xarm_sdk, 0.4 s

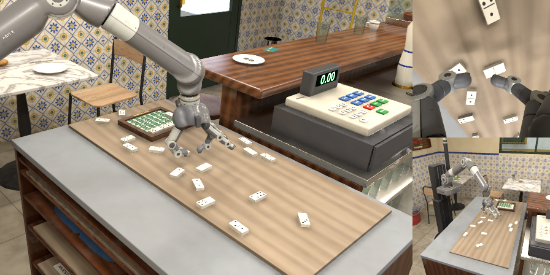R 732 -138 72, 10 -1 -99, 99 -14 10, 31, tips 0 -28 158, 30 124 157, 0 26 160, -30 123 158. Base. Camera 80 -1200 738, 49 75 -44, 85 -52 7
arm.set_servo_cartesian([732.2, -138.0, 72.1, 174.3, 0.1, 82.1])
arm.set_gripper_position(175)
arm.move_thumb(0.0, -28.5, 157.8)
arm.move_index(30.3, 124.2, 156.8)
arm.move_middle(0.0, 26.2, 160.3)
arm.move_ring(-30.3, 123.5, 158.1)
base.move(0.0, 0.0, 0.0)

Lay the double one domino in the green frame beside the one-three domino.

arm.set_servo_cartesian([703.9, -227.1, 60.4, 176.1, -0.1, 76.1])
arm.move_thumb(0.0, -28.4, 157.9)
arm.move_index(30.3, 124.0, 157.1)
arm.move_middle(0.0, 26.3, 160.2)
arm.move_ring(-30.3, 126.0, 156.0)
base.move(-0.1, 0.0, 0.0)
